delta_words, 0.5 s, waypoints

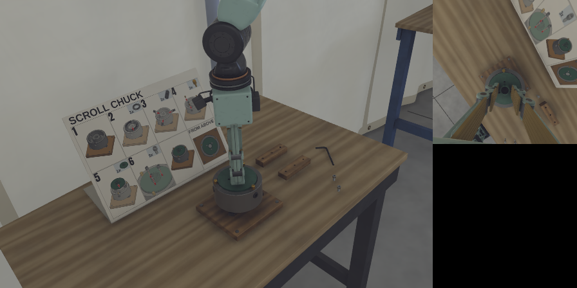R 1 605 783, 0 100 0, -2 0 100, 38. Camera 1597, -5 56 83, 100 8 0

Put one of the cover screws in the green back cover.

R right 7 up 29 away 25 ccw 6
